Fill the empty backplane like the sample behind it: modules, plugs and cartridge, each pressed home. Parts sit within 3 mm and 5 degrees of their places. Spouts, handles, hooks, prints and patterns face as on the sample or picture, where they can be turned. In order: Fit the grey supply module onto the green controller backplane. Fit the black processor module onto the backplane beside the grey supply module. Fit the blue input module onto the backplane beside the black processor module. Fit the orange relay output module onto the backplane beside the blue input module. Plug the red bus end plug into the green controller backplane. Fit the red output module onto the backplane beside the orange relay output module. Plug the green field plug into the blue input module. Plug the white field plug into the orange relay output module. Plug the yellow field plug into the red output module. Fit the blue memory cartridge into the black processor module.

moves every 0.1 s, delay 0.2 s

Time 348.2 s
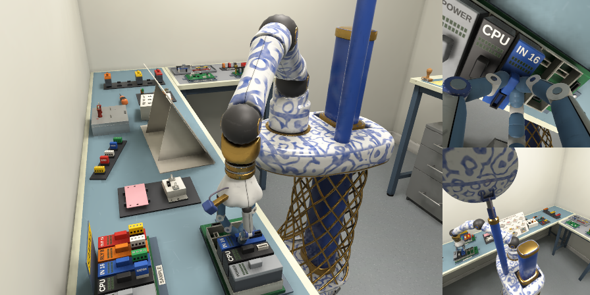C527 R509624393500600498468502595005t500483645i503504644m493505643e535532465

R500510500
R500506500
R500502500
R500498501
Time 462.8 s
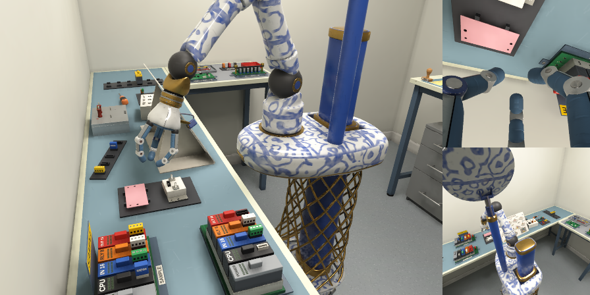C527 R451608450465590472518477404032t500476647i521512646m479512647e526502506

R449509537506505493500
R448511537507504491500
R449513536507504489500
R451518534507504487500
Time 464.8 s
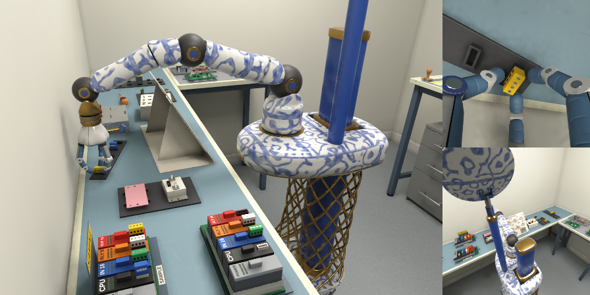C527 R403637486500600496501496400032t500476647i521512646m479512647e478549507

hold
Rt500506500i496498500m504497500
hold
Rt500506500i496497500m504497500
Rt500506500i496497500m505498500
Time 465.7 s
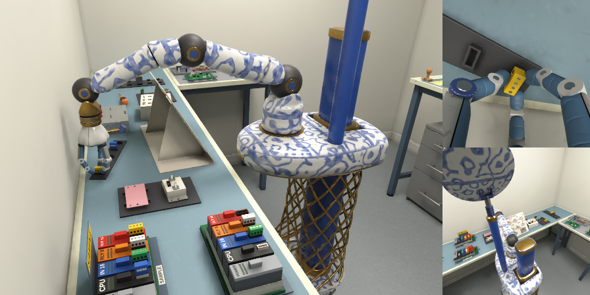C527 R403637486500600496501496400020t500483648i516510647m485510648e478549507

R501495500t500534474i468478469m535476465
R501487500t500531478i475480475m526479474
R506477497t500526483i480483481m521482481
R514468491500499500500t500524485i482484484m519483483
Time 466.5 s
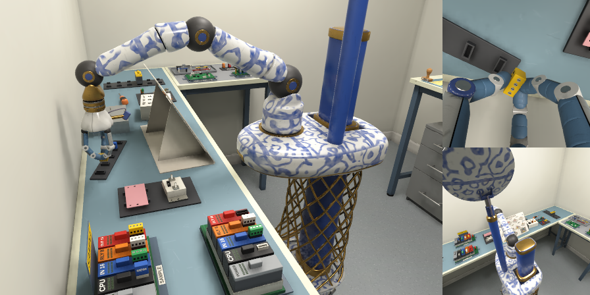C527 R410622481499600497502497400008t500485646i505509642m495509642e484537506

R548482468501496499500t500533476i473478471m528478470
R549485467501496499500e533474487
R550487467501496500500m528478471
R550490467501496500500
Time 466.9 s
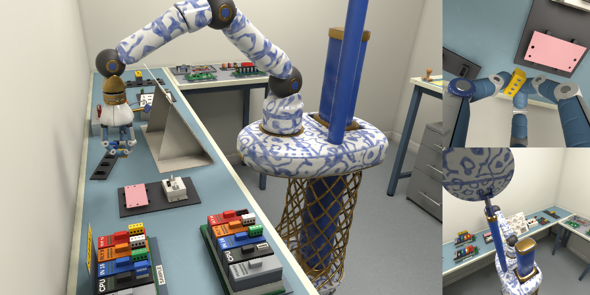C527 R431613467499600498508498400008t500485646i505509642m495509642e498521501

R550492467501496499500
R550493466501496499500t500530479i475479475m526479474
R550494466501496499500t500531478i474479474m527479473
R550495466501496499500t500527483i479482481m522481480
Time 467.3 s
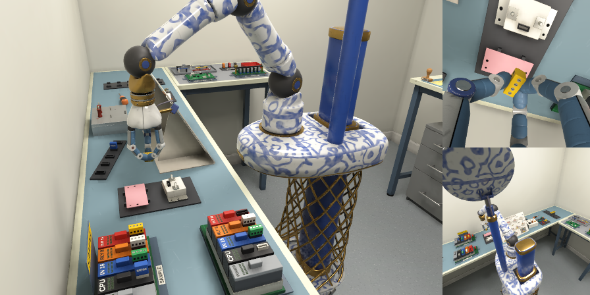C527 R453609452499600499514499401008t500485646i505509642m495509642e512512497

R550497466501496500500t500525484i480483482m521482481
R551499466501496500500t500524485i482484484m519483483
R550500467501497499500
R550501467501496499500
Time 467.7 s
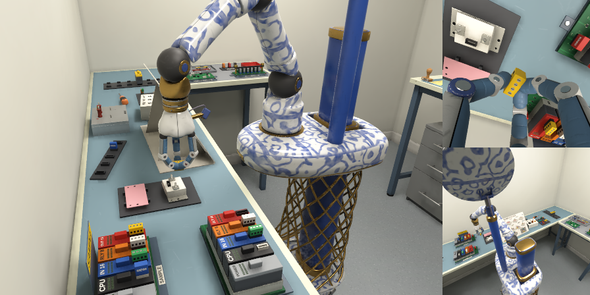C527 R475607437498600501520501402008t500485646i505509642m495509642e523508493

R550504466501496500500
R550507466501496500500
R545510470501497499500
R538514475500497499500
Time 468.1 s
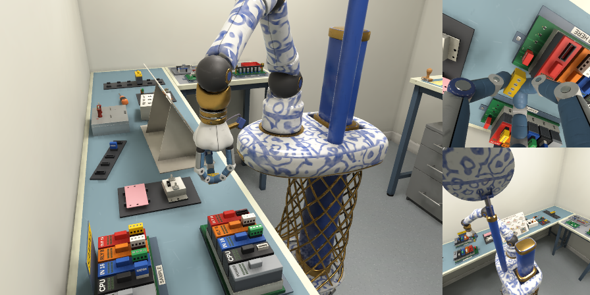C527 R497608422498600503526503403008t500485646i505509642m495509642e530509487

R527516482
R514516491500499500500
R504512497
hold
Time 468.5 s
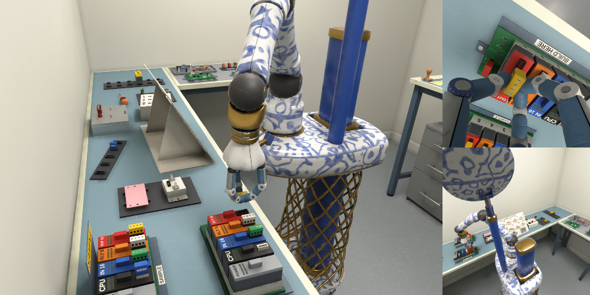C527 R512614412498600504529504404008t500485646i505509642m495509642e534512480

hold
hold
R499501500
R498503500499499500500
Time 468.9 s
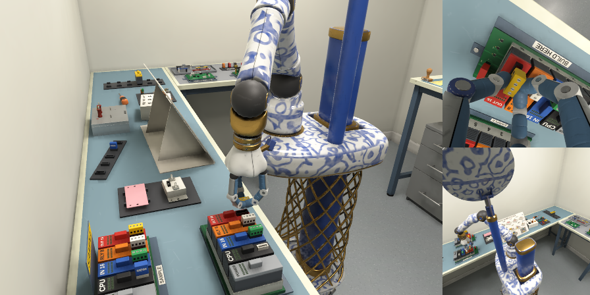C527 R513617412498600504529504404008t500485646i505509642m495509642e534514478

R498504500
R499504500
R500505500e503503496
R500505500
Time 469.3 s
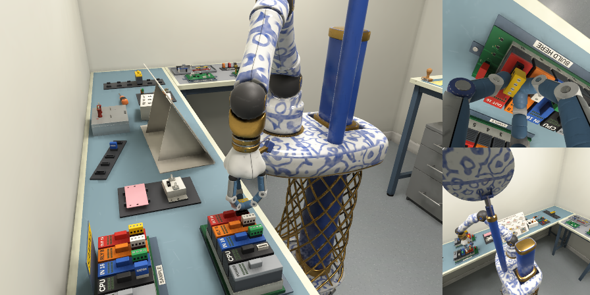C527 R512618412498600503530503405008t500485646i505509642m495509642e534514478

R501503500
R501502501
R500504501t500527482i479482480m522481479
R499505501t500530480i475480476m525480475
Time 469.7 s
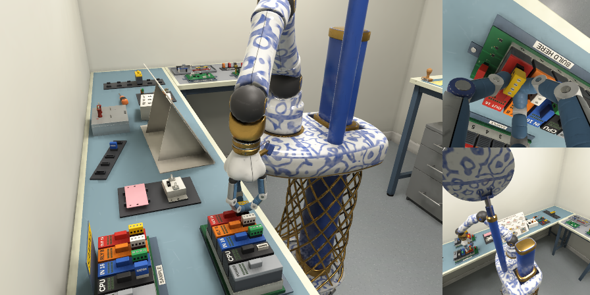C527 R512620412498600503530503405008t500485646i505509642m495509642e534515477

Rt500533477i473478472m528478471
R500504500t500532477
hold
hold
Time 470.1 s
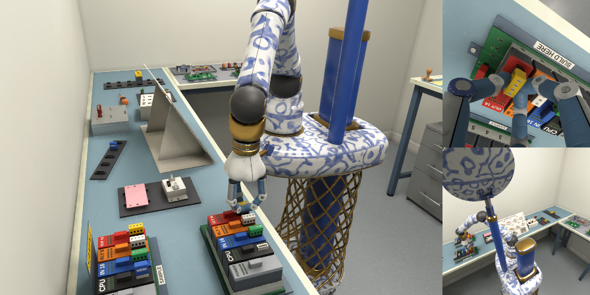C527 R512620412498600503530503405008t500485646i505509642m495509642e534515477

R500508501
R500512501
R500515500
R500516500
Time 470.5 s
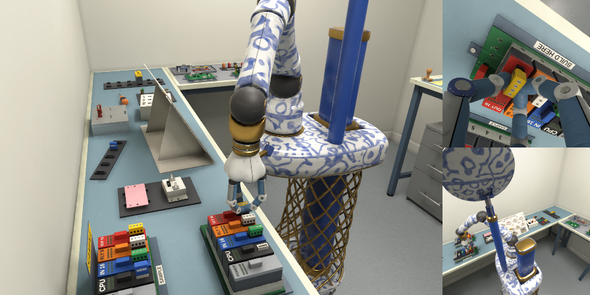C527 R512621412498600502530503405008t500486645i505509641m495509642e534515477

R500514500
R500513500
R500508500i474478473
R500504500
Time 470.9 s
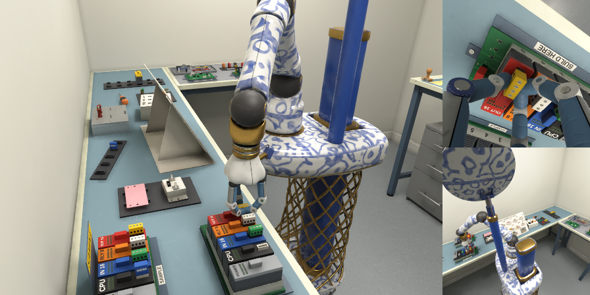C527 R512622412498600502530503405008t500486644i504510641m495509642e534516476

R500500500
R500497500
R500497500
Rt500528481i476479476m525479475
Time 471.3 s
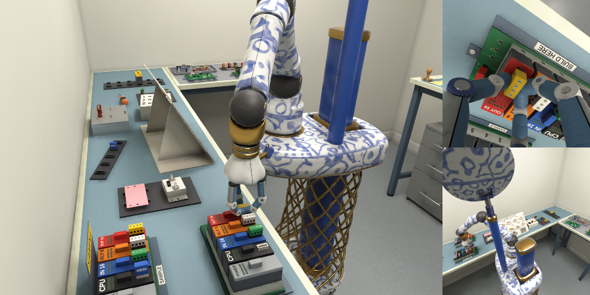C527 R512622412498600503530503405008t500486645i504510641m495510642e534516476

Rt500531478i473478472m528477470
hold
Rt500525485i478483480m523482479
Rt500509496i492493495m509493495
Rt500499500i500500501m499500500
Ri501501500m499501500
Rt500499499i501501499m499501499
Rt500499499i501501499m499501499
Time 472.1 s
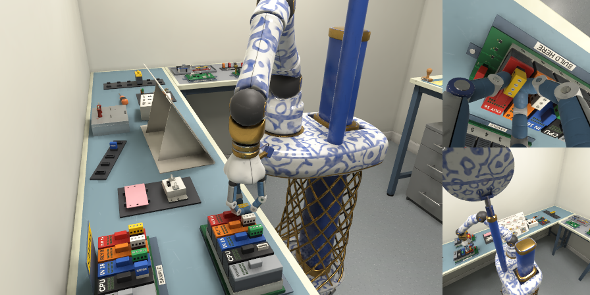C527 R512621412498600503530503405010t500484646i505510643m494510643e534515476

Rt500498499i502501499m498501499
hold
Rt500499500i502500500m498501500
Rt500498501i506500502m495500502
R500498500t500497501i508500503m493500503
R500491501i507500503m493500503
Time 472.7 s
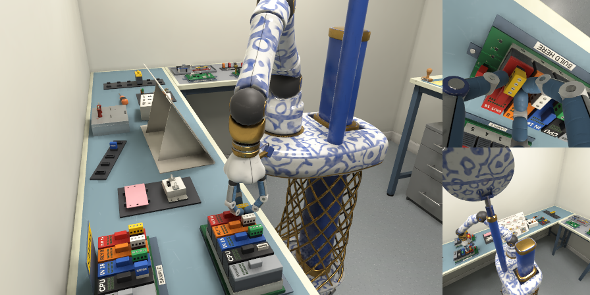C527 R512621412498600503530503405017t500481645i508512642m491512642e534515476

R498481502
R493469508498501501500t500499501i502500501
R487460515494501502500i502500501m498500501
R478459526491502504500i503500501m498500501
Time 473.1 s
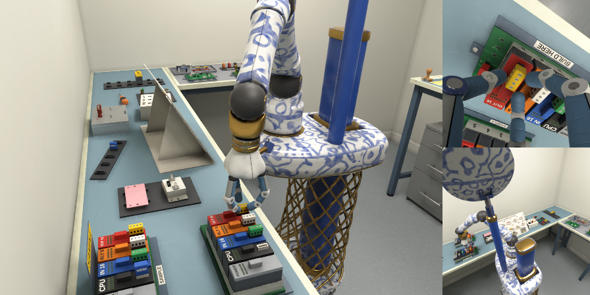C527 R512617412498600503530503405025t500478646i516512645m483512645e534514478

R469463535489503506500
R464469540488503508500i502500501m498500500
R461474543489503509500t500499500
R460478544491504509500
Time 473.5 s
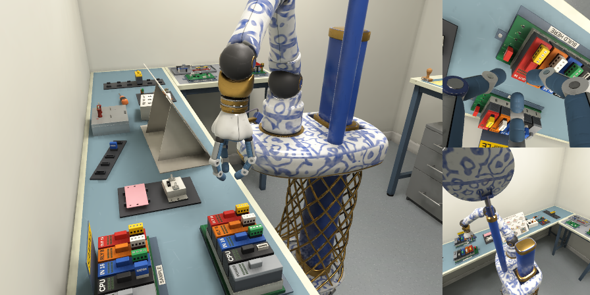C527 R502600422492599490527492404028t500478646i519512646m482512646e537502496

R459481544493504509500
R459485544496504509500
R458488545498505509500
R458490545500505509500
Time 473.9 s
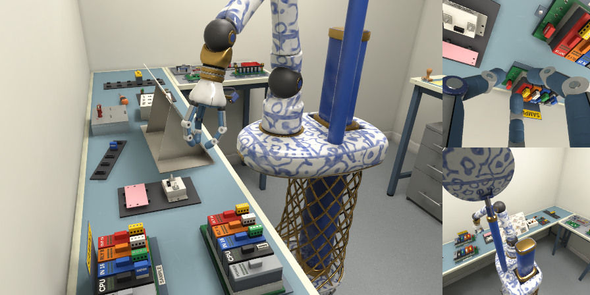C527 R484590441478595476524481405030t500477646i520512647m480512646e543496515

R457492545501505508500
R457494544503505506500
R456497545504505504500
R457499545505505502500
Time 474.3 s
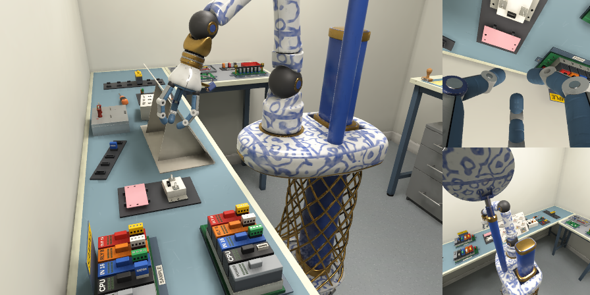C527 R465585461465590476520482404030t500477646i520512647m480512646e546494522

R456501545506505500500
R456504544507504498500
R456507543506504496500
R456510544506504494500
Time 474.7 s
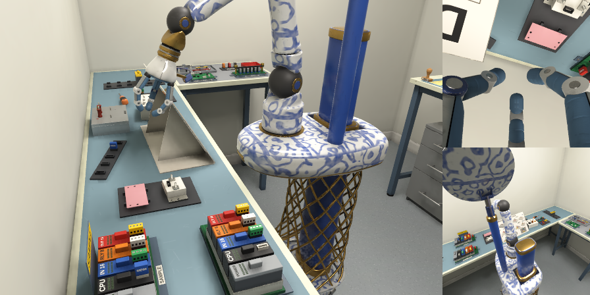C527 R446584482461591485514489401030t500477646i520512647m480512646e540495521

R457514543506504493500
R457518542505504491500e450523489
R459523540504504489500
R461530538504503488500
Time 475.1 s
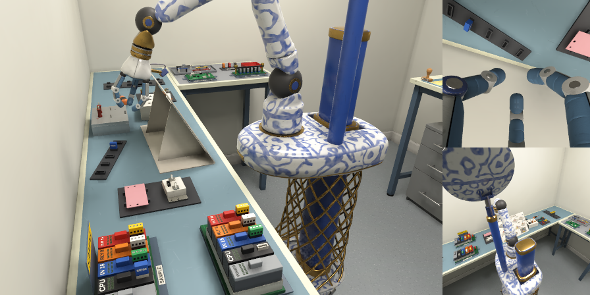C527 R427589501469595495507497400030t500477646i520512647m480512646e522501516

R464537536503503488500
R469544530502502489500
R475549524501502491500
R483549516501501494500
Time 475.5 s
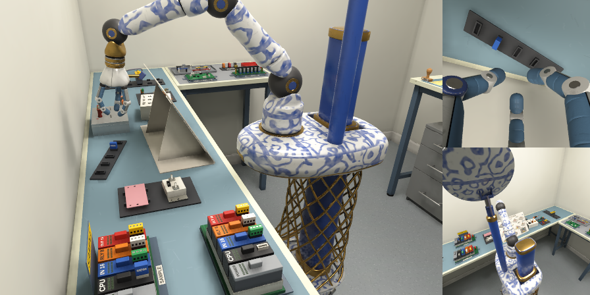C527 R411602519488599502502502400030t500477646i520512647m480512646e497518516

R490544509501501497500
R495533504500501499500
R497521502500500500500
R499510501
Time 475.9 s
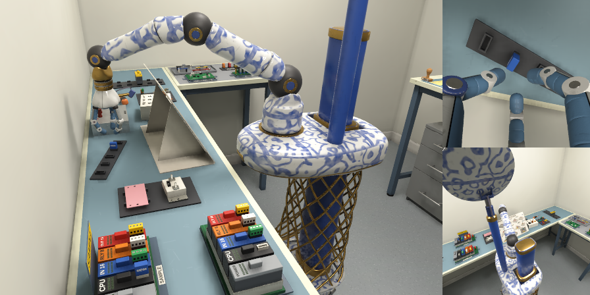C527 R403623527500600503500503400030t500477646i520512647m480512646e481537519

hold
hold
hold
R501507500
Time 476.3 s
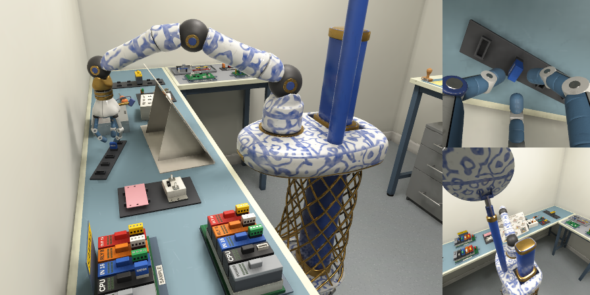C527 R402629527500600503500503400030t500477646i520512647m480512646e479540520

R502514500
R502516500
R501512501
R500507501
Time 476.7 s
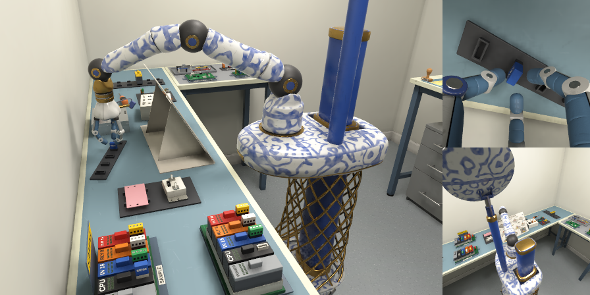C527 R403632527500600503501503400030t500477646i520512647m480512646e479541519

R500502500
hold
hold
Rt500503500i498498500m501499500
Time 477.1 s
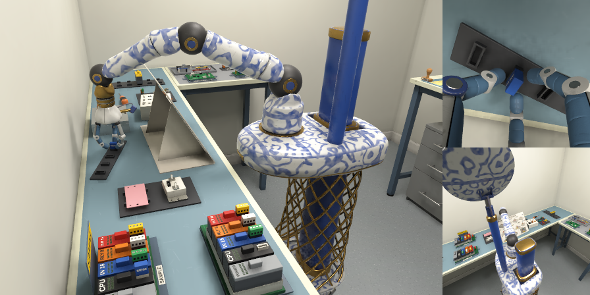C527 R403636527500600503501503400030t500477646i520512647m480512646e478542520

Rt500505500i496497500m503498500
Ri496497500
Rt500505500i495497500m503498500
Rt500505500i495497500m503498500
Rt500505500i495497500m503498500
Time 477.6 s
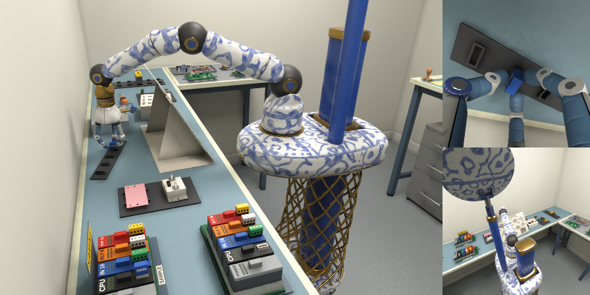C527 R403636527500600503501503400023t500481646i516509647m483510646e478542519

Rt500499500i499500499m504498500
Rt500502499i497498499m500499500
Rt500514493i482490489m515491491
Rt500526485i469482477m528484479
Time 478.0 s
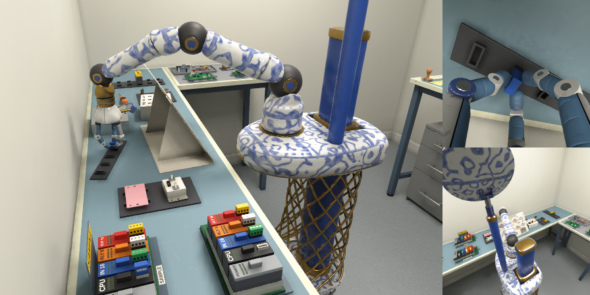C527 R403636527500600503500503400018t500483647i514508647m485509647e478542519

R500499500t500533477i463477465m534480469
R500491500t500533477i473477472m525480476
R501480499t500527483i476481477m523483480
R503466497500499501500t500523486i481483482m518486485
